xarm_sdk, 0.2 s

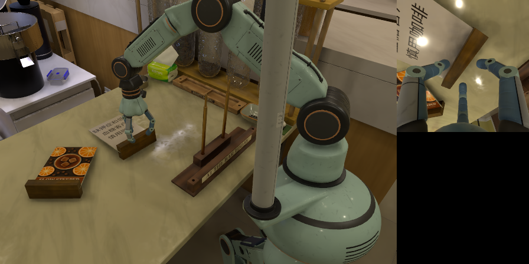R 390 381 75, -13 1 -99, -93 -36 11, 59, tips 0 -37 146, 33 19 147, -33 19 147. Base. Camera -435 560 749, 69 -36 -63, -43 -90 3
arm.set_servo_cartesian([389.8, 380.6, 75.4, 173.4, 3.2, -69.2])
arm.set_gripper_position(355)
arm.move_thumb(0.0, -37.0, 146.5)
arm.move_index(33.0, 19.0, 146.5)
arm.move_middle(-33.0, 19.0, 146.5)
base.move(0.0, 0.0, 0.0)

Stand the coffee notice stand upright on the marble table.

arm.set_servo_cartesian([387.8, 381.2, 59.9, 173.5, 3.2, -69.2])
arm.set_gripper_position(304)
arm.move_thumb(0.0, -32.0, 146.5)
arm.move_index(29.0, 16.5, 146.5)
arm.move_middle(-29.0, 16.5, 146.5)
base.move(-0.2, 0.1, 0.0)
